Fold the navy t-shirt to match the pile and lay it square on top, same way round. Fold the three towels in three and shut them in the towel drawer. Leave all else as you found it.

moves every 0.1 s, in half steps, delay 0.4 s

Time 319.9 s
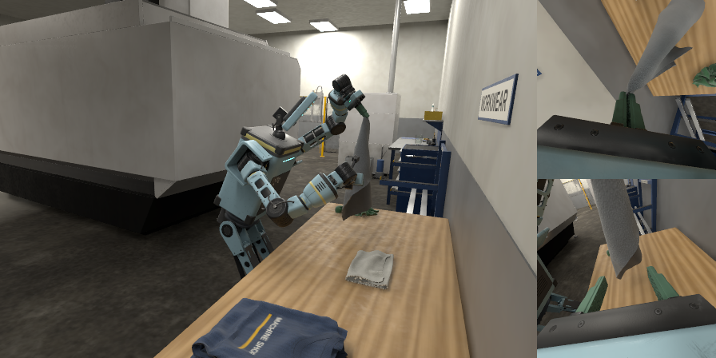C512 R598591633538536585591500459070e513614587 L624519683559576474479546586002e597530752

hold
hold
hold
hold
hold
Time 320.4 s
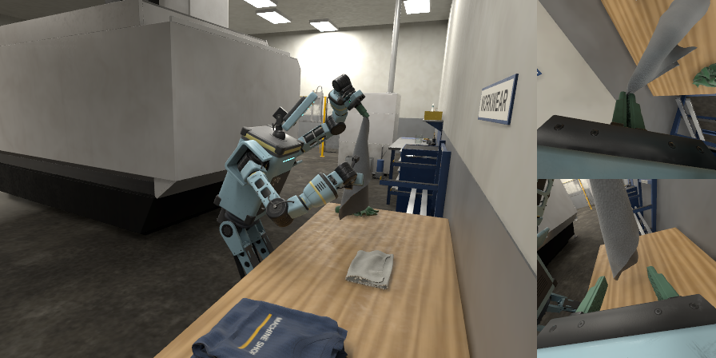C512 R598591633538536585591500459070e513614587 L624519683559576474479546586002e597530752

hold
hold
hold
hold
hold
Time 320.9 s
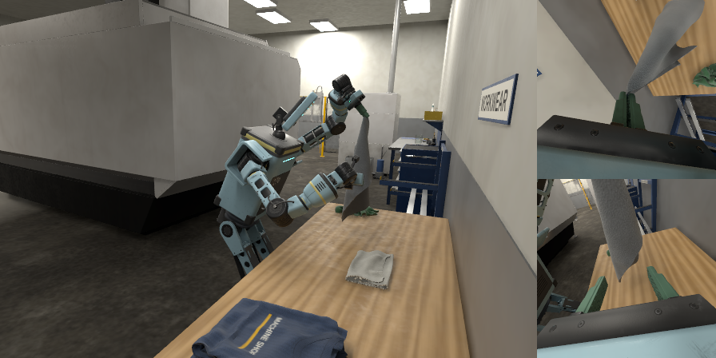C512 R598591633538536585591500459070e513614587 L624519683559576474479546586002e597530752

hold
hold
hold
hold
hold
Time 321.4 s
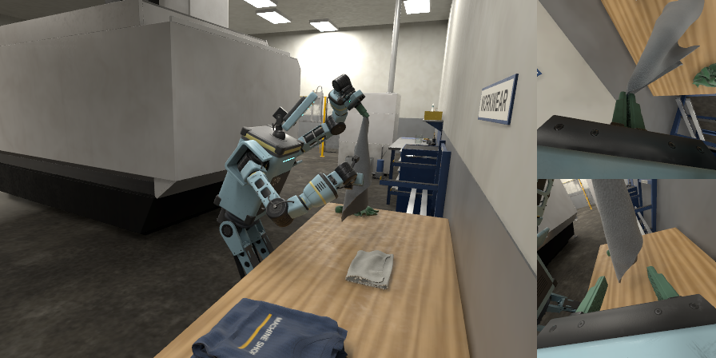C512 R598590633538536585591500459070e513614587 L624519683559576474479546586002e597530752

hold
hold
hold
hold
hold
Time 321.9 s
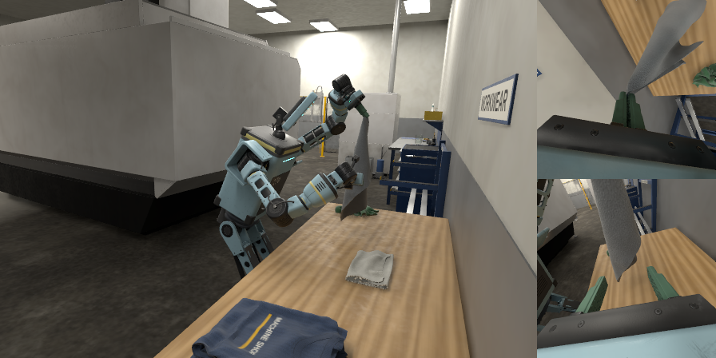C512 R598590633538536585591500459070e513614587 L624519683559576474479546586002e597530752

hold
hold
hold
hold
hold
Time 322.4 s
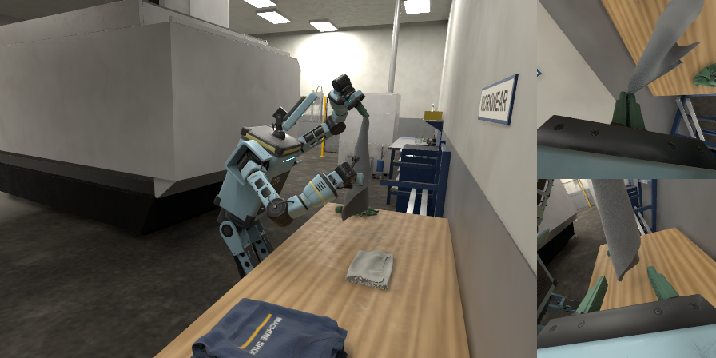C512 R598590633538536585591500459070e513614587 L624519683559576474479546586002e597530752

hold
hold
hold
hold
hold
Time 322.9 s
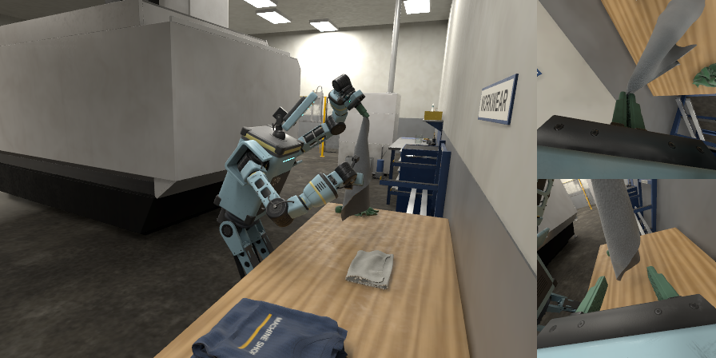C512 R598590633538536585591500459070e513614587 L624519683559576474479546586002e597530752

hold
hold
hold
hold
hold
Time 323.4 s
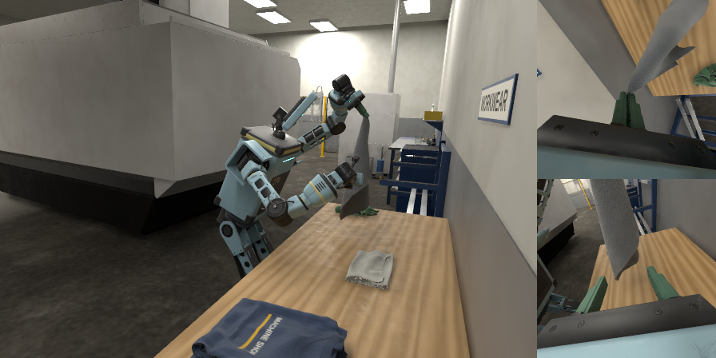C512 R598590633538536585591500459070e513614587 L624519683559576474479546586002e597530752

hold
hold
hold
hold
hold
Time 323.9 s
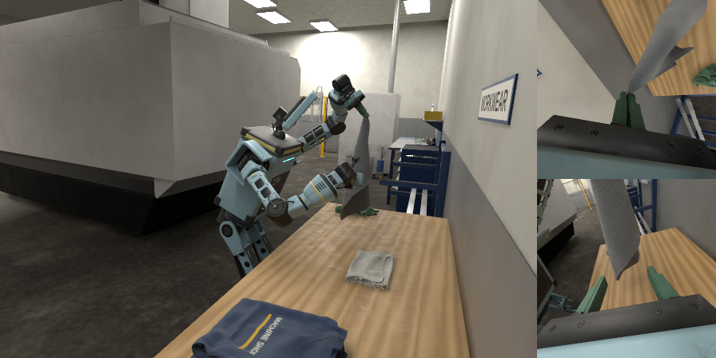C512 R598590633538536585591500459070e513614587 L624519683559576474479546586002e597530752

hold
hold
hold
hold
hold
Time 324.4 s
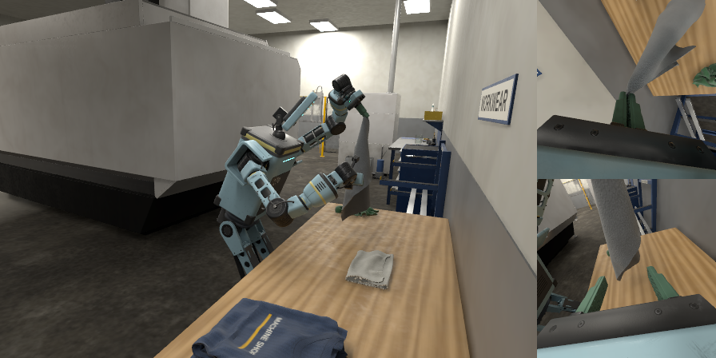C512 R598590633538536585591500459070e513614587 L624519683559576474479546586002e597530752

hold
hold
hold
hold
hold
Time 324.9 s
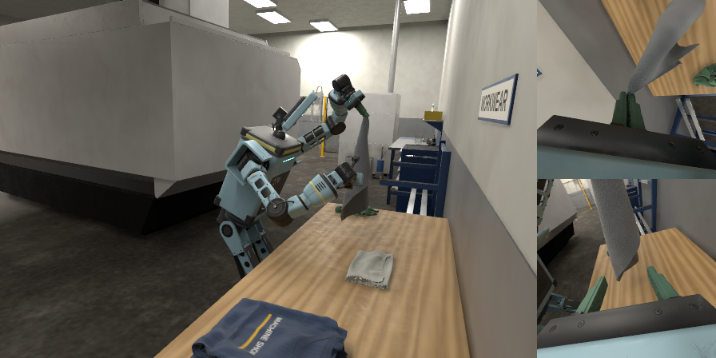C512 R598590633538536585591500459070e513614587 L624519683559576474479546586002e597530752

hold
hold
hold
hold
hold
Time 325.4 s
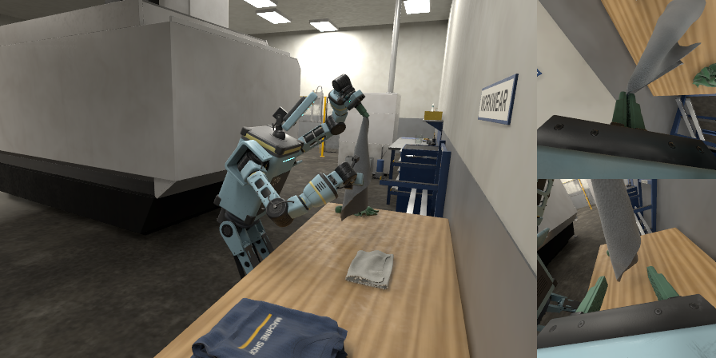C512 R598590633538536585591500459070e513614587 L624519683559576474479546586002e597530752

hold
hold
hold
L496500499498514498500e506502519
L494500499495526495500e511504540
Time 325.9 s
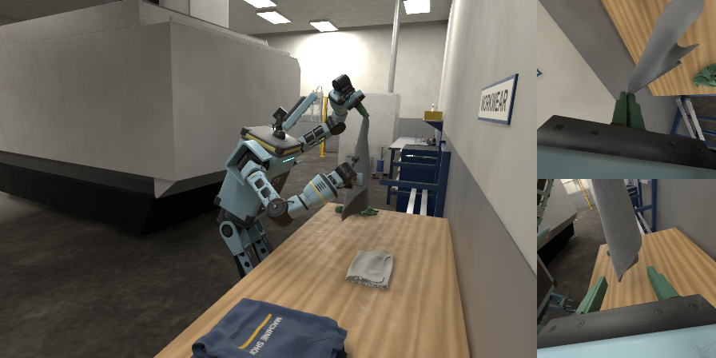C512 R598590633538536585591500459070e513614587 L624519683559576474479546586002e597530752

L492498501491530495500e512506548
L490498501491532495500e512508548
L490500499491532495500e515516540
L490500499491530495500e516522532
L492502499493530495500
L490500499493532495500
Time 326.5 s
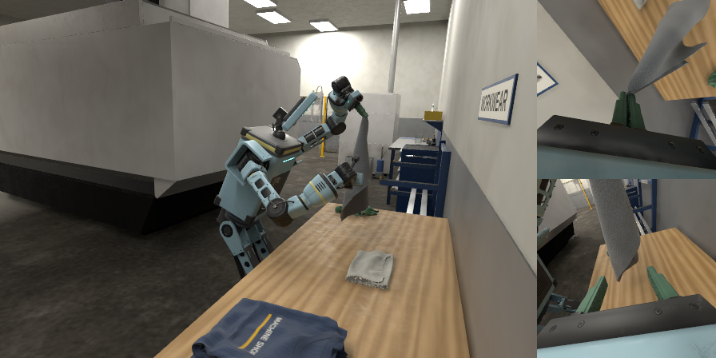C512 R598591633538536585591500459070e513614587 L622519683556573460496550586002e598531759

L490498499491532495500
L490500499491530495500
L490500499491530495500
L490500499493532495500
L490500499493532495500
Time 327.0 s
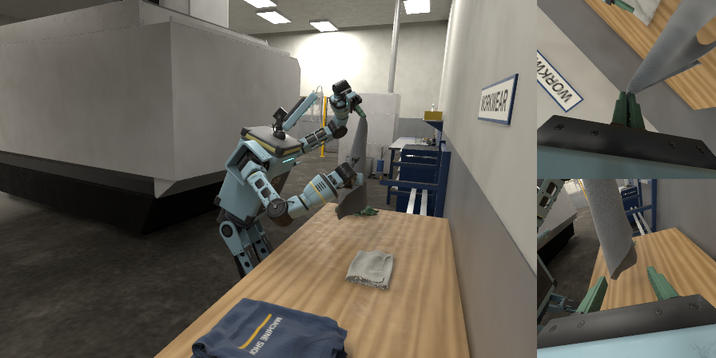C512 R598590633538536585591500459070e513614587 L619519683544566440524556579002e603537767

L490500499491530495500
L490502499491530495500
L490502501493532495500
L490500501493532495500
L490500499490530497500
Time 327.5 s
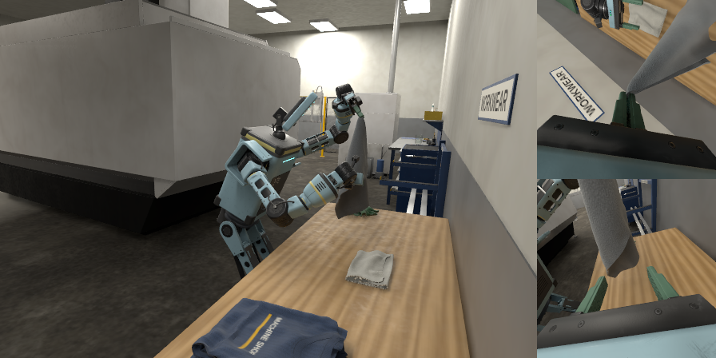C512 R598590633538536585591500459070e513614587 L616519683528559424548560564002e606545771

L488502498490530501500
L488502500492532503500
L486500500491532505500
L486500498491532505500
L488500498491532505500
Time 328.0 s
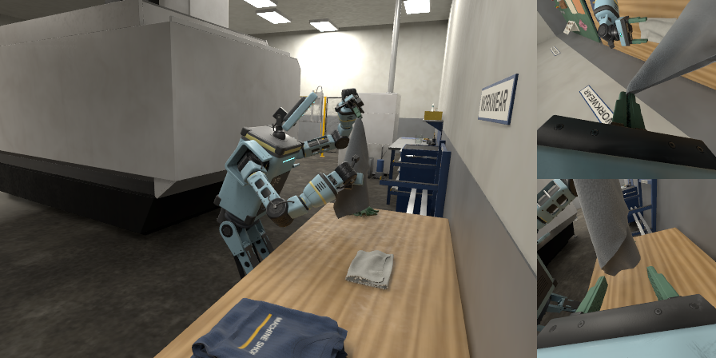C512 R598590633538536585591500459070e513614587 L614520683507551415565562543002e609553773

L488502500491532505500
L486502502491532505500
L486500500491532505500
L488500500493530505500
R500500500 L488502500493530505500
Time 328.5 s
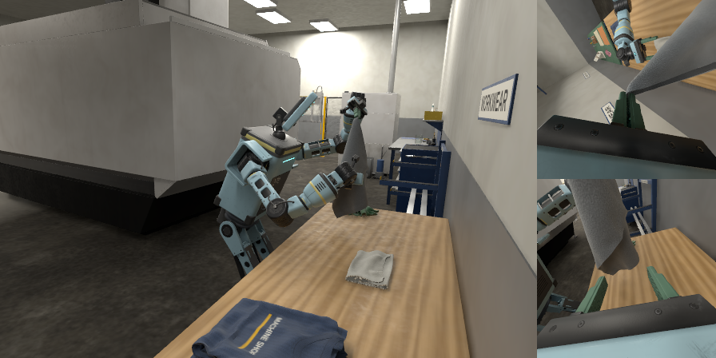C512 R598590633538536585591500459070e513614587 L610520683479544413572568517002e611560769

L488502500491532507500
L488500500491532507500
L488500502491532505500
L488502502491532505500
L488502500491532505500
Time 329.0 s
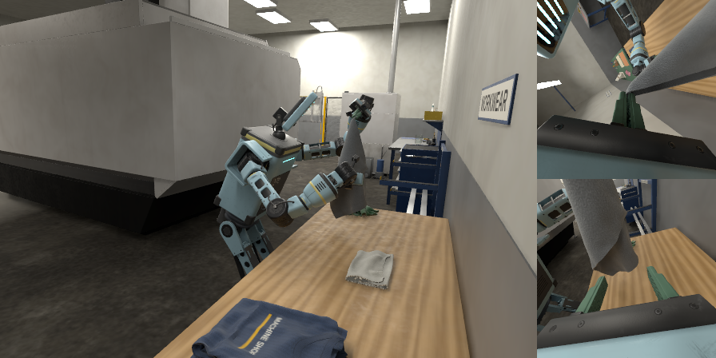C512 R598590633538536585591500459070e513614587 L607520683452536420569571491002e612564762

L488500500491530505500
L488500500491530505500
L490502503493530505500
L494502501496518503500
hold
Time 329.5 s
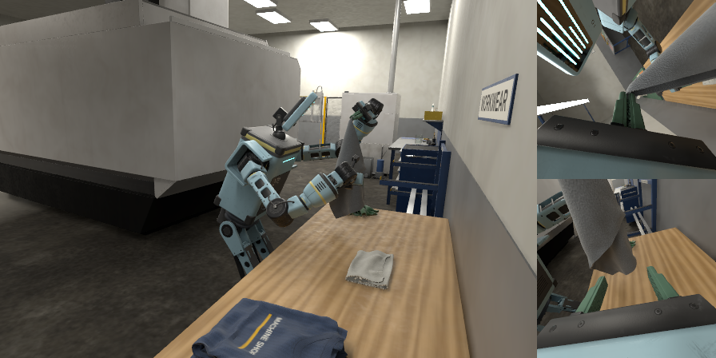C512 R598590633538536585591500459070e513614587 L603520683429527435559573465002e610566752

hold
L500498502500500500500
hold
hold
hold
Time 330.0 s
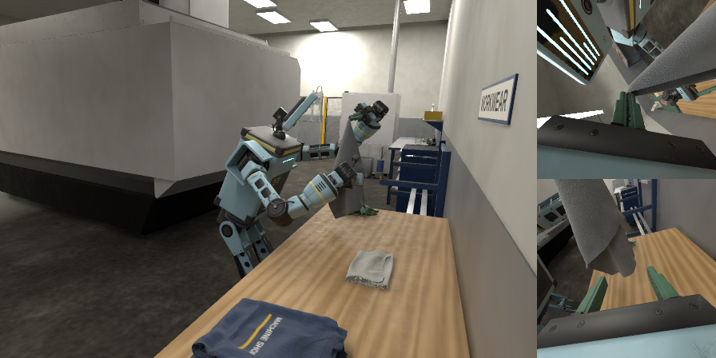C512 R598590633538536585591500459070e513614587 L602520683418522446550573453002e609566746

hold
L500500500
hold
hold
hold
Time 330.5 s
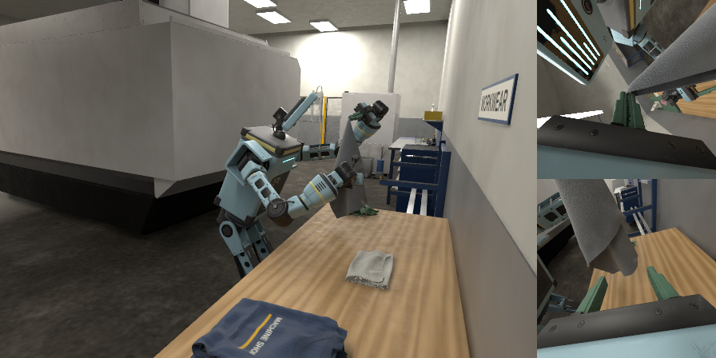C512 R598590633538536585591500459070e513614587 L602520684418522446550573453002e609566746

hold
hold
hold
hold
hold
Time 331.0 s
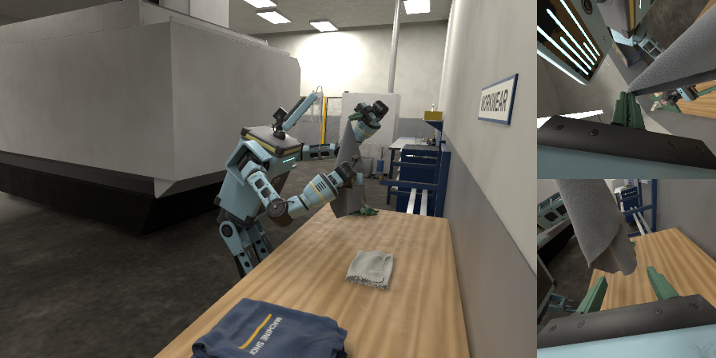C512 R598590633538536585591500459070e513614587 L602520684419522446550573453002e609566746

hold
hold
hold
hold
hold
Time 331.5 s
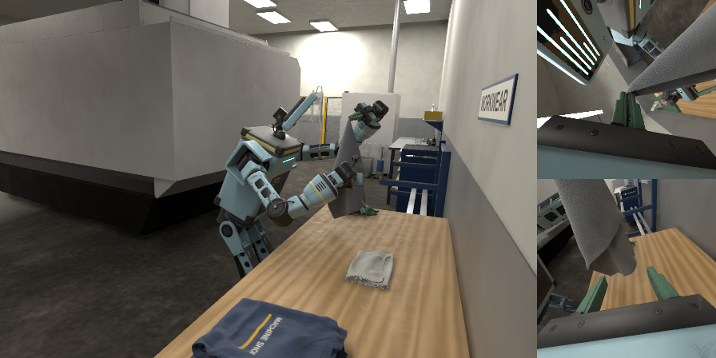C512 R598590633538536585591500459070e513614587 L602520684419522446550573453002e609566746

hold
hold
hold
hold
hold
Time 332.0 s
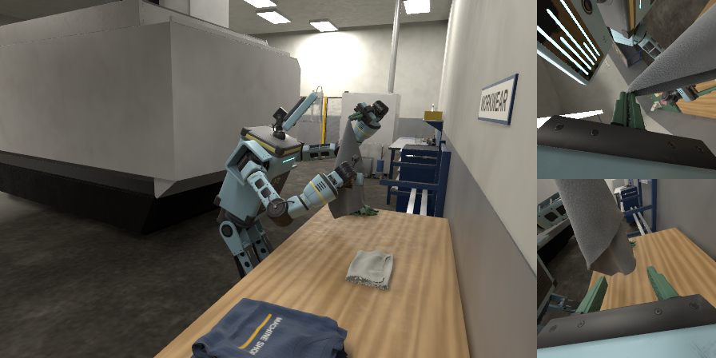C512 R598590633538536585591500459070e513614587 L602520684419522446550573453002e609566746

hold
hold
hold
hold
hold
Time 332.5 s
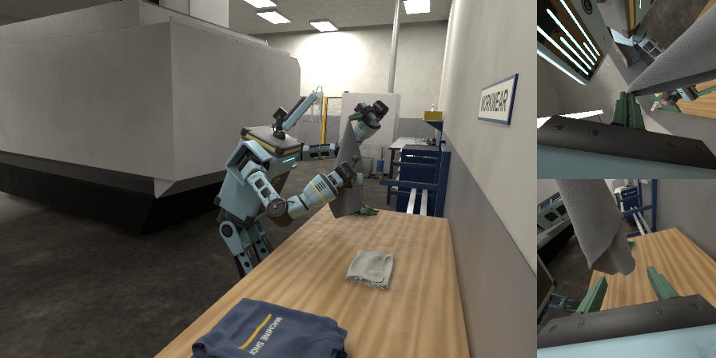C512 R598590633538536585591500459070e513614587 L602520684419522446550573453002e609566746

hold
hold
hold
hold
hold
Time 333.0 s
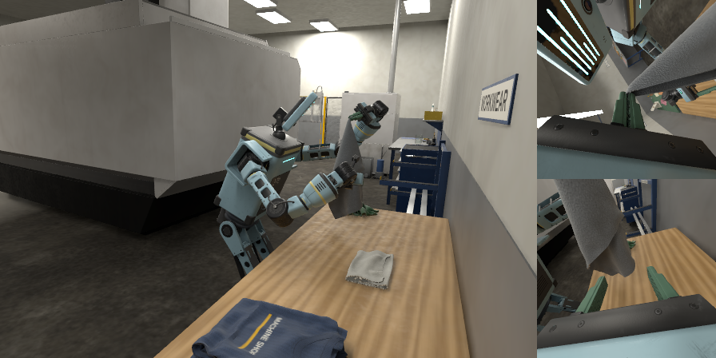C512 R598590633538536585591500459070e513614587 L602520684419522446550573453002e609566746

hold
hold
hold
hold
hold
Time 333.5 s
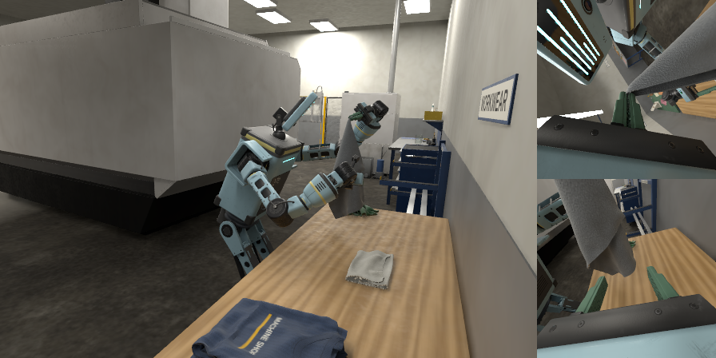C512 R598590633538536585591500459070e513614587 L602520684419522446550573453002e609566746

hold
hold
hold
hold
hold
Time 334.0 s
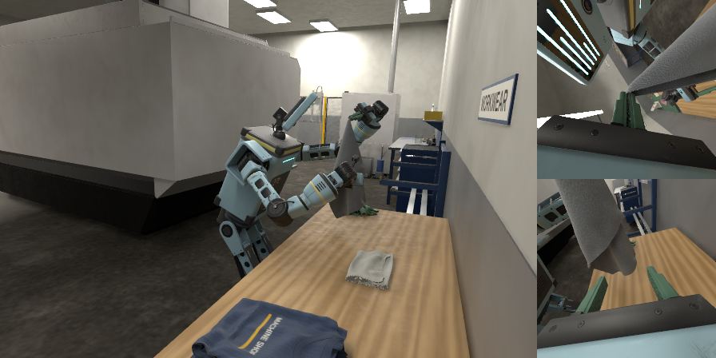C512 R598590633538536585591500459070e513614587 L602520684419522446550573453002e609566746

hold
hold
hold
hold
hold
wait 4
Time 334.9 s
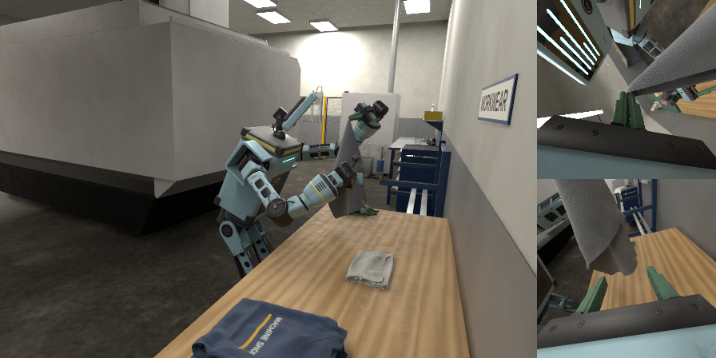C512 R598590633538536585591500459070e513614587 L602520684419522446550573453002e609566746

hold
hold
hold
hold
hold
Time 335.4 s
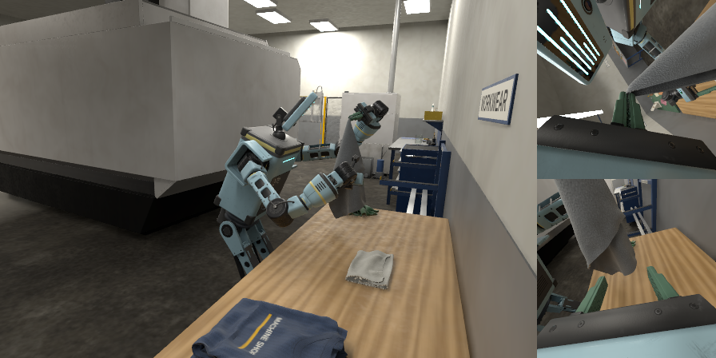C512 R598590633538536585591500459070e513614587 L602520684419522446550573453002e609566746

hold
hold
hold
hold
hold
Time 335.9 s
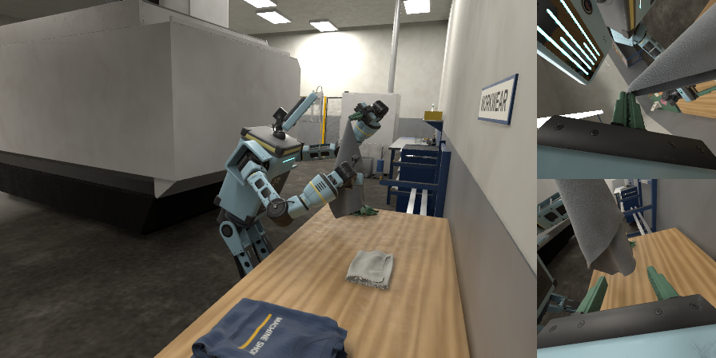C512 R598590633538536585591500459070e513614587 L602520684419522446550573453002e609566746

hold
hold
hold
hold
hold
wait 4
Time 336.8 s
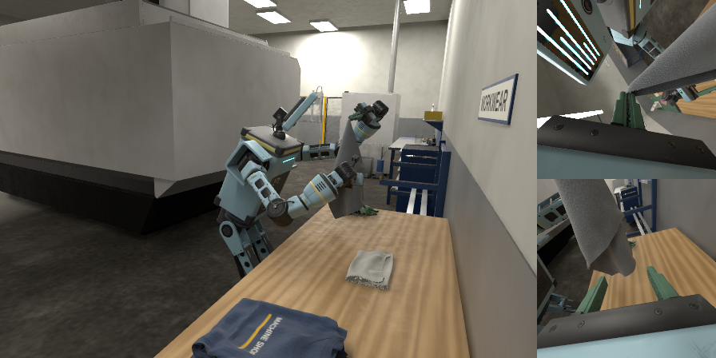C512 R598590633538536585591500459070e513614587 L602520684419522446550573453002e609566746

hold
hold
hold
hold
hold
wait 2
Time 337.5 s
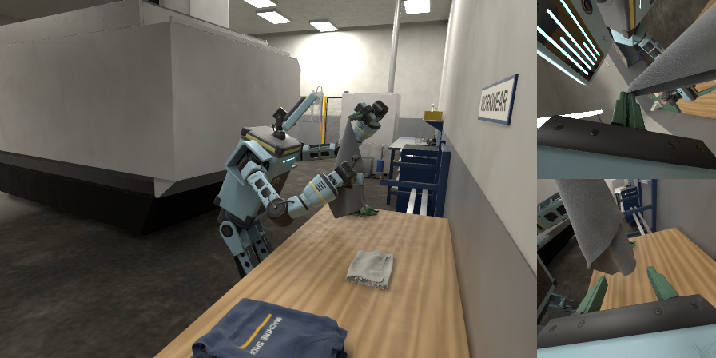C512 R598590633538536585591500459070e513614587 L602520684419522446550573453002e609566746

hold
hold
R499500496500500500497 L499500494
R490502466494500503500 L486506468e497498490
R480504437489500505500 L473512440502498498500
R477504426487500506500 L468518431
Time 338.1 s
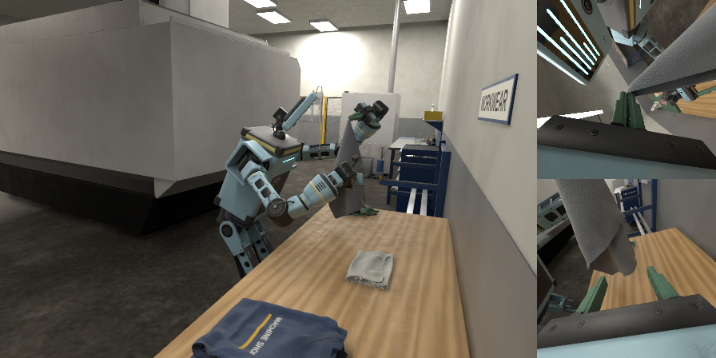C512 R598590633538536585591500459070e513614587 L602520684419522446550573453002e609566746

R480508433485498506497 L472520436500498498500
R485508442485498506500 L478522449500496498500
R488510450485500506500 L483524460
R491510459485500506500 L486528468500498498500
R495508463485500506496 L487530474502498498500
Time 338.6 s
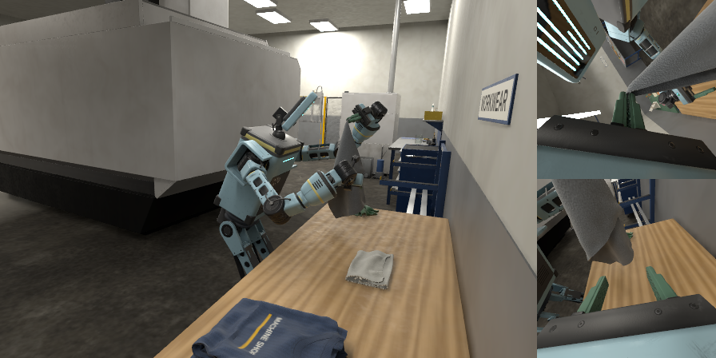C512 R594591620536544582591500460064e510610584 L596523671419524446552573454002e607566741

R498510471485500508500 L492530483502496498500
R500512482483498508500 L497532490501496496500e505522511
R505516491481494508500 L502536500503490494500
R508516497477490507497 L507540509505482495500
R510520501475488509500e522470501 L512546520505478495500
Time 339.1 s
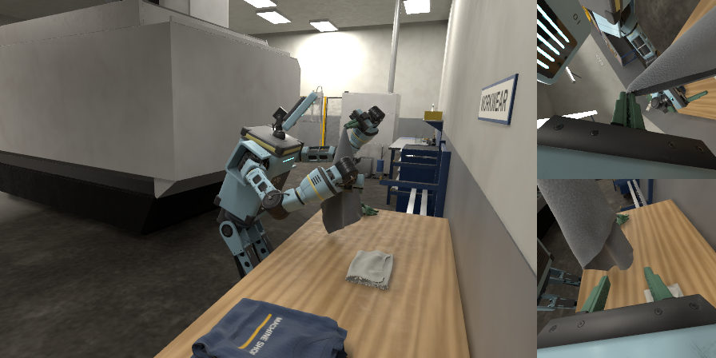C512 R591594608533557575592500460060e509604581 L592531662421526444554572457002e606571736

R510522503475488509500e518464498 L513550528505478495500
R509524505475488509500e522470503 L514552532507478493500
R511524509475486507500e523474507 L516550534507478493500
R512524516479486505500e521476507 L517548537507476495500
R512522520483488504497e519482507 L519548539509474495500
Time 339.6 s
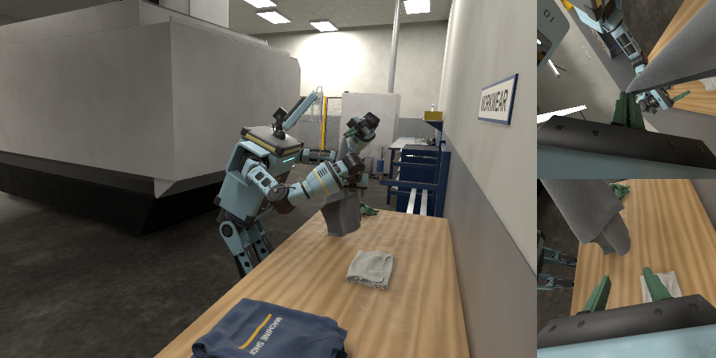C512 R593599607522574564595500467057e514598581 L593542664431532435563571468002e609580743

R511524526484488502497e519484507 L521548543509474495500
R512522530484486502500e519482508 L522546547509474495500
R514520532484486502500 L524544551509474495500
R514522536484488502500 L525546554509474495500
R515524538484488502500 L525550556511474495500
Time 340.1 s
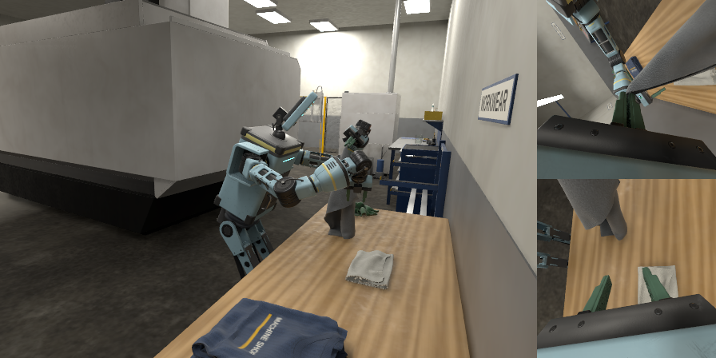C512 R596605611511586550598500479054e520591582 L597556673449540424572568488002e611591761

R516522536484488502500 L525550556510474497500
R516522536486488502500 L525552554508474497500e477516582
R515522538488488500500 L525556554508476499500e471514581
R517524540490490499500 L525558554508476499500
R517524540490490499500 L525558556508476499500
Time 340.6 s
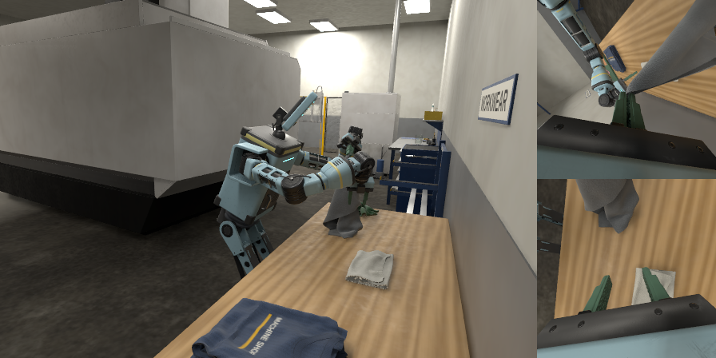C512 R600612620503593537600500492054e526589586 L603569688471549418575565512002e609598781

R517524542490490501500 L525562556508476499500
R519522543490490501500 L525564558508476499500
R519522543490490499500 L527564558510476499500
R519522543490490499500 L527564558510476499500
R519522543490490499500 L527564558508476501500
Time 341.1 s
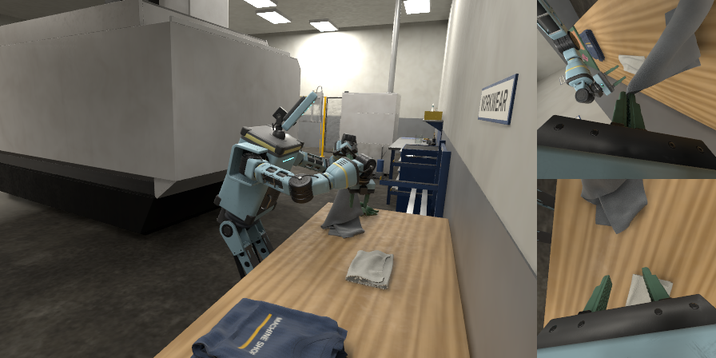C512 R604618631500596526600500502054e534590593 L610585703491555417570563534002e600603803

R519520543490490499500 L527562558508476501500e445476570
R521520541490490499500 L527562558508478501500e447466564
R521520539490490499500 L525562556506480501500e448458560
R521520539492490499500 L525562556506480501500
R521518541492490497500e524492535 L525560558506480501500
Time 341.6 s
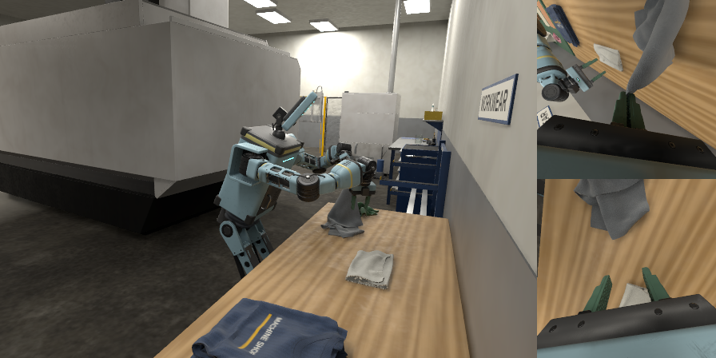C512 R610624643498599517599500512054e542590602 L617602719509561422561559553002e587603823

R521518541492490497500 L525560558504482501500
R521518539492492497500 L525562556504482501500
R521518539492492497500 L525562556506482503500
R523518539492490497500 L525562556506480503500
R525516540492490499500 L525562558506480503500
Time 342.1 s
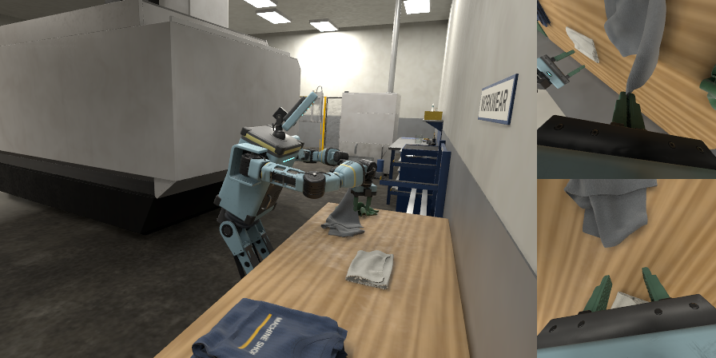C512 R616630654498600508598500521054e550590612 L624619734523566428549556567002e573590838

R522514535492492499500 L523558553506482501500
R513508522496494498500 L514534534504490501500
L505512511
hold
hold
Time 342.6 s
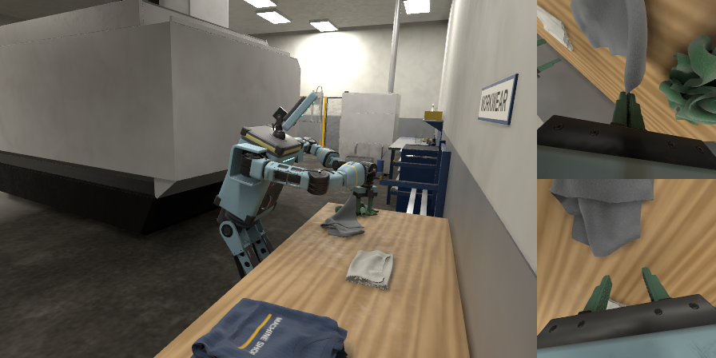C512 R622634665499600501596501530054e556589624 L631636750533569436536554577002e569572842

R500500502
hold
R500500502
R501502504
hold
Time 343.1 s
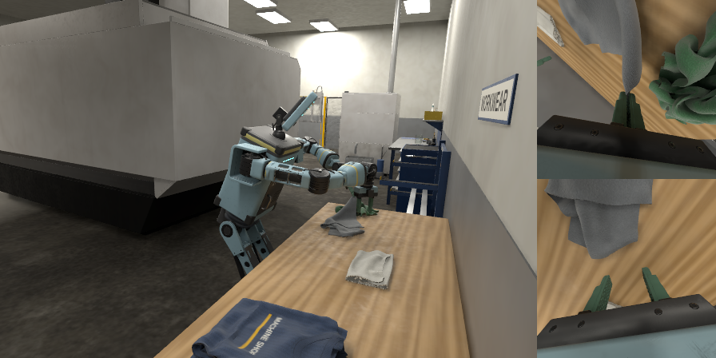C512 R623635666500600500595500532054e557589627 L632639752535570438534553578002e569571842

L500500502
hold
hold
L500500498500498500500
L499500496 B500502500
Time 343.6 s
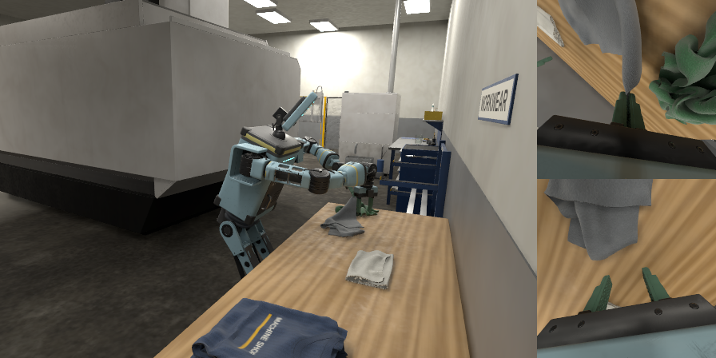C512 R623635667500600500595500532054e557589628 L632639752535570438534553578002e569571842

L497500494 B500505500
L495500491 B501507500
L494500487 B501508500
L492500483 B501510500
L488500480 B501512500
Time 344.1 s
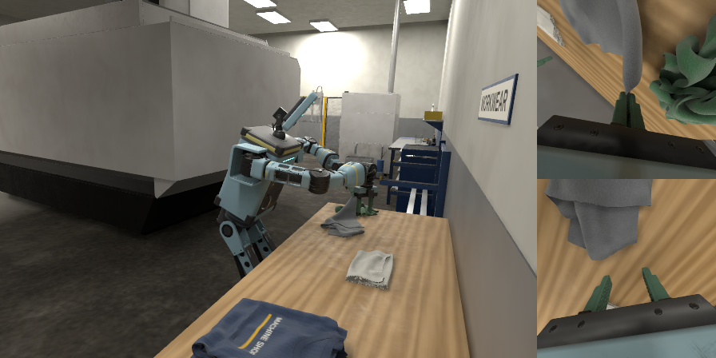C512 R623635667500600500595500531054e557589628 L632639752535570438533553578002e569571842

L489500478 B501513500
L489500476 B501514500
L487500474 B501515500
L485500474 B501515500
L485500474 B501515500
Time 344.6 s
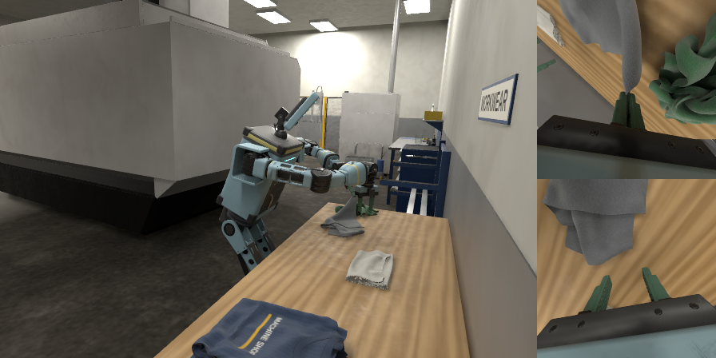C512 R626635672500600500595500531054e559589633 L632639752535570438533553578002e572576847

L487500474500498500500 B501515500
L487500474 B501515500
L487500476 B501514500
L489500478 B501513500
L488500480 B501511500
